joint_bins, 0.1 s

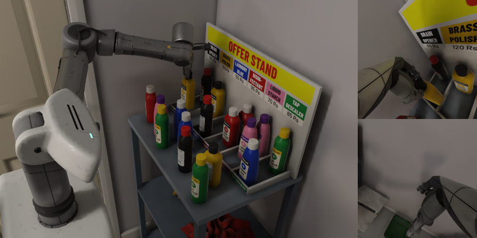R joints 16 127 15 104 120 -74 26, 488 -463 437, 0 0 -100, 100 0 0, 104, tips 9 -10 133, 25 112 135, 7 113 135, -11 113 131. L joints 107 90 -112 96 72 -75 93, 641 620 199, 2 0 -100, -45 -89 -1, 20, tips 16 -32 134, 26 -71 136, 7 -66 134, -11 -46 60. Torso joints 654. Base. Camera 68 -439 826, 37 73 -58, 89 -45 0

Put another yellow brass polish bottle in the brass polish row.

128 128 128 128 128 128 128 255 128 128 128 128 128 128 128 128 128 128 128 128 127 120 127 127 129 129 133 13 128 127 127 128 128 128 128 128 128 128 128 128 128 128 128 128
